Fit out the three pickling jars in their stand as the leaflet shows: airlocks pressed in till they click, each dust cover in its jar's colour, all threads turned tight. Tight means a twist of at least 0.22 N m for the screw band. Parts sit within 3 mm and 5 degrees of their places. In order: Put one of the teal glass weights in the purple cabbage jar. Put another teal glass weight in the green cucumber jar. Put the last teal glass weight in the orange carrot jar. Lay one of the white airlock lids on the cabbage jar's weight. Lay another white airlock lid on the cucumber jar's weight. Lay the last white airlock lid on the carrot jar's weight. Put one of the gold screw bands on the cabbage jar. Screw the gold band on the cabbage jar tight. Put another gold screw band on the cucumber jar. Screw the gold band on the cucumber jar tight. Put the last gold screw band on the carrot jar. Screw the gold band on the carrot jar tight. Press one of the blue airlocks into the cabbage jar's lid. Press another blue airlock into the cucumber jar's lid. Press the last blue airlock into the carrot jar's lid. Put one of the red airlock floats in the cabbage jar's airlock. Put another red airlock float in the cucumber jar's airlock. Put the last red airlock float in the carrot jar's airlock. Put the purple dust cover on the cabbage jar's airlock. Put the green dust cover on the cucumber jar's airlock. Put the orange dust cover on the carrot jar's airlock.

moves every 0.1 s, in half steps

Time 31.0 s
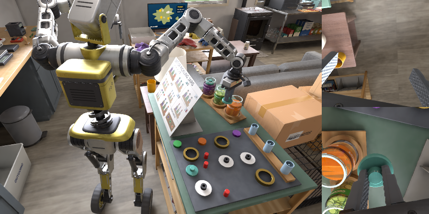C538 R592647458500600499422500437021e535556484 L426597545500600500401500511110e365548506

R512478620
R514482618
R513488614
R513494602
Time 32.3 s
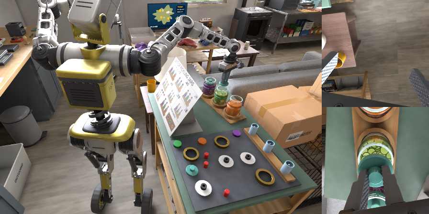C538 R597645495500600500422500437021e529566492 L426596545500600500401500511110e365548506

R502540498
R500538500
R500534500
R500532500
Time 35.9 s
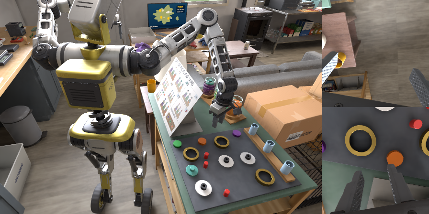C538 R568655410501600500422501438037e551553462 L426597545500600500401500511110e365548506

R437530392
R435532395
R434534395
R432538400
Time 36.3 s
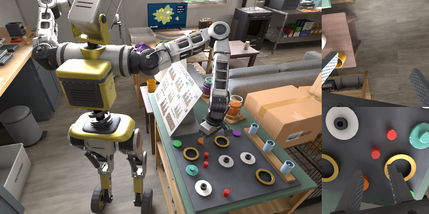C538 R554662388500600500422501438037e561563444 L426597545500600500401500511110e365548506

R434540407
R438540419
R451532441
R468524464
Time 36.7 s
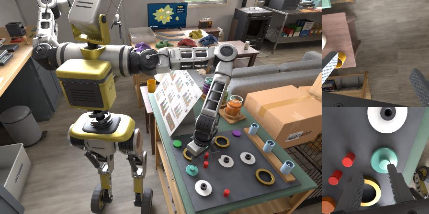C538 R541670371500600501422501437037e565578427 L426596545500600500401500511110e365548506

R484512483
R495504495
hold
hold
hold
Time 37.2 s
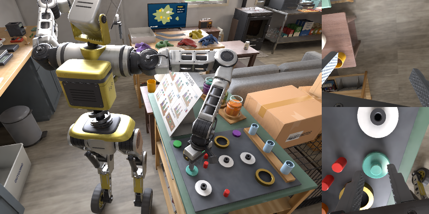C538 R539672368501600500422500437037e565580425 L426597545500600500401500511110e365548506

R497516505
R494530509
R494536509
R495534507
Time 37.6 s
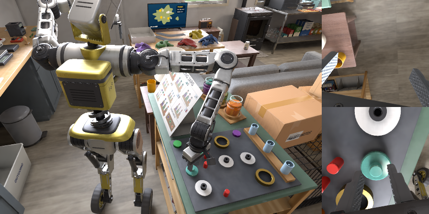C538 R538677370500600500422500437037e565582423 L426596545500600500401500511110e365548506

R497530505
R498526502
R500516500
hold
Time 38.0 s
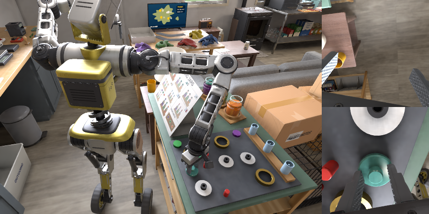C538 R538682371500600500422500437037e565584421 L426596545500600500401500511110e365548506

hold
R500500500500500502463
hold
R500500500500500500500
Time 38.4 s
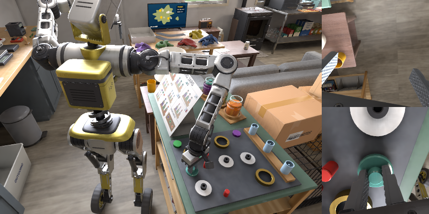C538 R538682370500600500422500437021e565584421 L426597545500600500401500511110e365548506

hold
hold
hold
R500488500
R500474502
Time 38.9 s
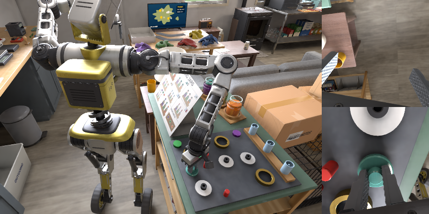C538 R537681371500600500422500437021e565583422 L426596545500600500401500511110e365548506

R509452513
R520436529
R538430554
R552436575
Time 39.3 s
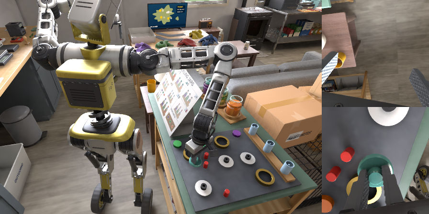C538 R541671375500600500422500437021e565573432 L426596545500600500401500511110e365548506

R561448589
R564456595
R567462597
R569468598
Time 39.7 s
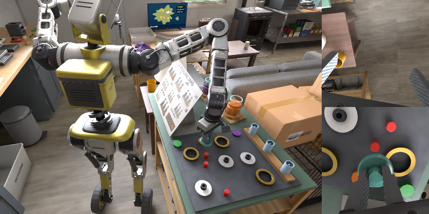C538 R556659396500600500422500437021e557557451 L426597545500600500401500511110e365548506

R572472600
R571472598
R571474598
R572476600
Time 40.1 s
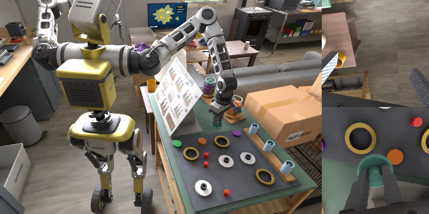C538 R569654415500600500422500437021e547550466 L426596545500600500401500511110e365548506

R572478600
R572478600
R573478597
R573478597
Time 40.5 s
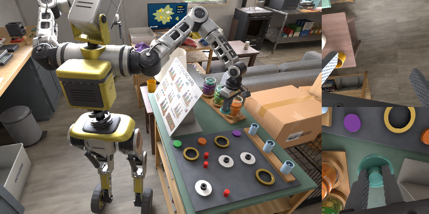C538 R587648438500600500422499437021e541553477 L426597545500600500401500511110e365548506

R573480597
R575480597
R570482592
R564486581
